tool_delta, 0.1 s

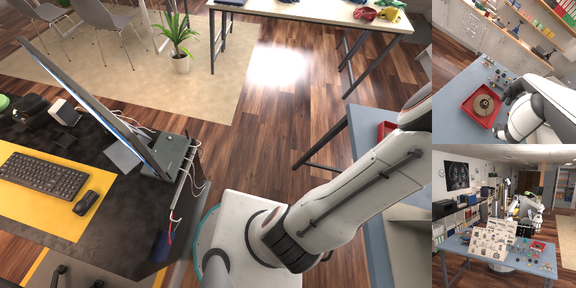R 744 475 390, 2 100 1, 93 -1 -36, 60, tips 22 26 177, 33 107 178, 9 107 178, -14 57 94, -30 56 84. Base. Head 15 60. Camera 669, 0 87 50, 100 0 0

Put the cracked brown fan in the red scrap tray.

R488471466501499500500t500500500i500499500m500500500r500500500l500500500 B500500500 E499500
